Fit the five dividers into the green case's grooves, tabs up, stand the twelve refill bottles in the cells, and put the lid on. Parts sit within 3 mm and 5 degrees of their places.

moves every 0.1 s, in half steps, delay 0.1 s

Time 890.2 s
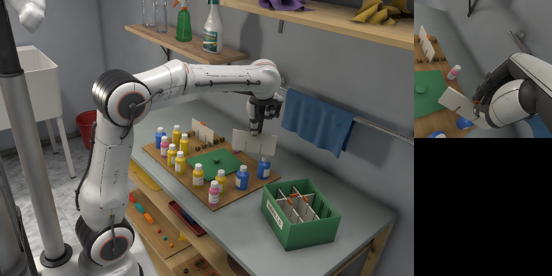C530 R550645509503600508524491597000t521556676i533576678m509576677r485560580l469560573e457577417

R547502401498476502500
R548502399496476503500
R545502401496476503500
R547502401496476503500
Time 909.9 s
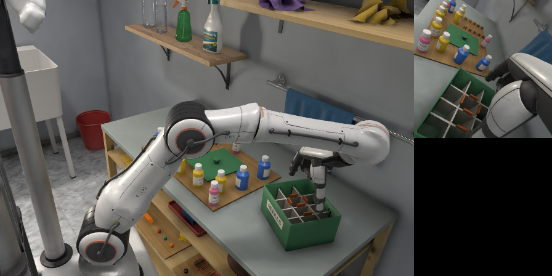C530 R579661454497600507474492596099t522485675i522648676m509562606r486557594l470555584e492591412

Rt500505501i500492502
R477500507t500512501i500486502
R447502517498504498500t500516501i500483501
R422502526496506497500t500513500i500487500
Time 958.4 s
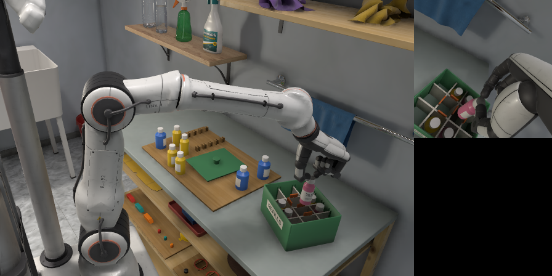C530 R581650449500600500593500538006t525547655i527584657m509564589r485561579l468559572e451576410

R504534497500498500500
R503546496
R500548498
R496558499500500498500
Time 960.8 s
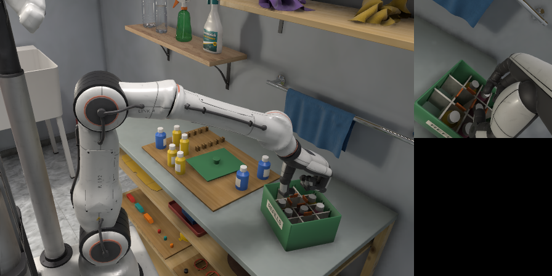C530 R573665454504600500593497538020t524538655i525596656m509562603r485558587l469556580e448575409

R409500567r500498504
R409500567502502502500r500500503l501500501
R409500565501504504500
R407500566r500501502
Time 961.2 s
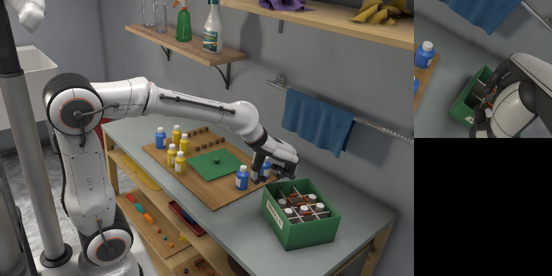C530 R551665470503600500594497534019t524538655i524596656m509562605r486556593l470556584e433575403

R411500565499502504500m499500501
R409500565499504504500
R409502565501504504500m500500501
R409502567501502504500
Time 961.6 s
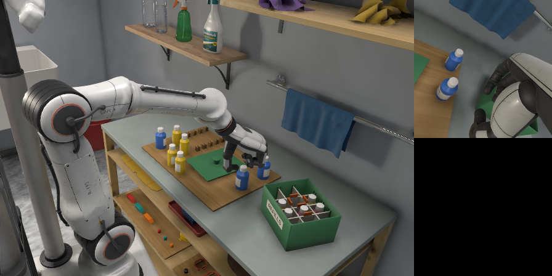C530 R531665484503600500595497531019t524538655i524596657m509561605r486557594l470556584e430576396

R409502567499502504500
R409500567499502504500
R409502567501502506500
R409502565501504506500
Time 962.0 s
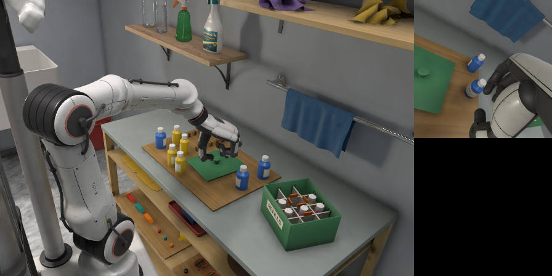C530 R514665497503600500596497529019t524538655i524596657m509561606r486557594l470556584e433576394

R409502567
R409502565499502504500
R409508565499502506500
R413512563499502506500
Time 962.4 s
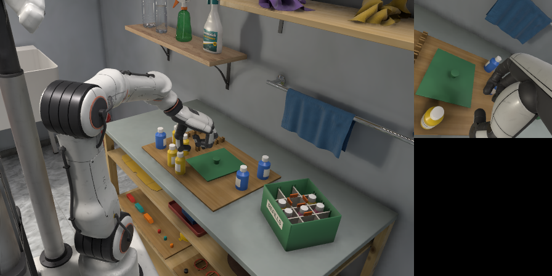C530 R495665511503600500597497526019t524538655i524596657m509561606r486557594l470556584e439575399

R431514551
R451514536
R474508517
hold
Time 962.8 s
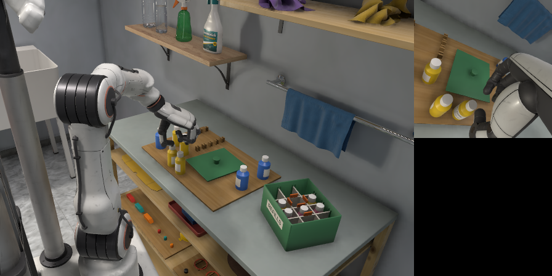C530 R481668521502600500597498525019t524538655i524596657m509561606r486557594l470556584e441575409

hold
hold
hold
hold
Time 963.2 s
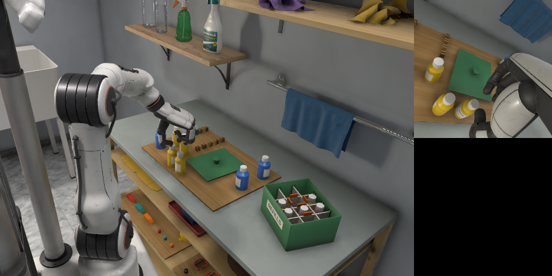C530 R481668521500600500597500525019t524538655i524596657m509561606r486557594l470556584e441575409

hold
R502500498
hold
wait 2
R508518499t500505500i500495500
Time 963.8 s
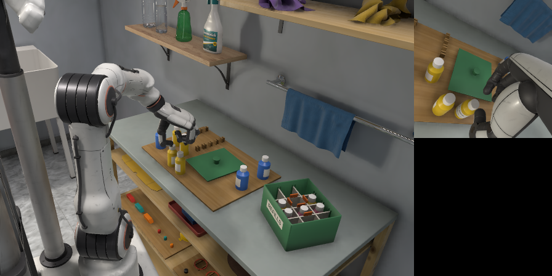C530 R481668521500600500597500525019t524538655i524596657m509561606r486557594l470556584e441575409

R516536500
R512542500i500495500
R506534499t500502500i500496500
R500520498
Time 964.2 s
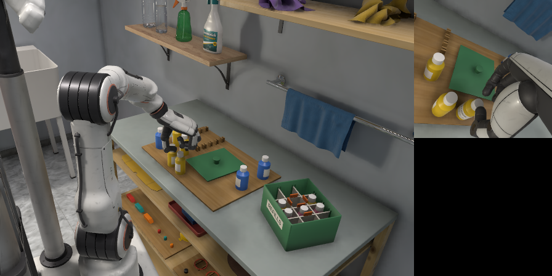C530 R483676522500600500597500525012t524543655i525590657m509561606r486557594l470556584e441575413

R500506498t500502500i500498500
Rt500500499i500497499m500500499
Rt501504498i501494497m500500496r500501497l500500498
Rt500503500i500497500m500501500r499500500l500500501
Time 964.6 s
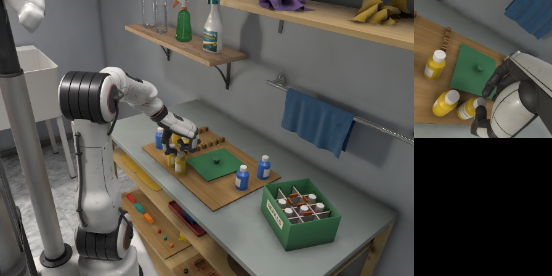C530 R483677522500600500597500525009t524544654i525588657m509561605r486557594l470556584e441575413

R500498498500502500500t500504501i500496501r500500501l500500501
Rt500503501i500497501
Rt500499500i500499500
Rt501506497i501494497m500500498r500500498l500500498
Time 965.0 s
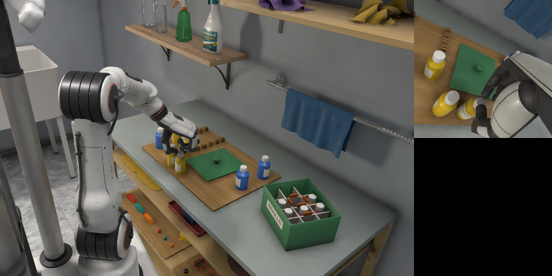C530 R483677522500600500597500524005t524547655i525584657m509562605r486557594l470556585e441575413

Rt501511494i502490494m500499495r500500496l501500496
Rt501510495i502491495r500500496
Rt501512495i502489495m500500495r500500496l501501496
R500498498m500500495r500500496l501501496
R500494498t501513495i502488495r500500496
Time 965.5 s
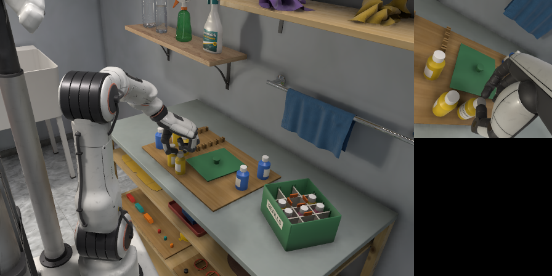C530 R483677522500600500597500524005t524547655i525584656m509562599r486557589l470556580e441575413

R503486496t502511496i502490496m500500496r500501496l500501497
R514468488t501508496i501493496m500500496r499501496l500501497
R527452475m500500496r499501496l500501497
R545440462t501509496i501492496m500501496r499501496l500501497
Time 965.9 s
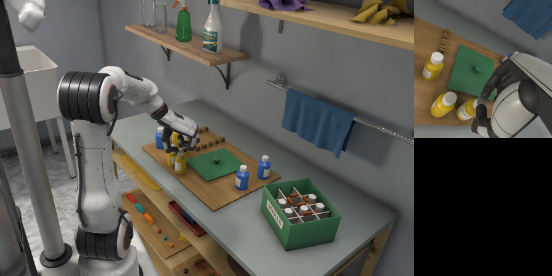C530 R484674521500600500597500524005t524547655i526584657m509562594r486558584l470557576e441575411

R561438450t502511495i502490495l500501497
R568436444t502512494i502489494m500502498r500502498l500501498
R566436442t502514493i503487493
R568442442t502516493i503486493m500501499r500502499
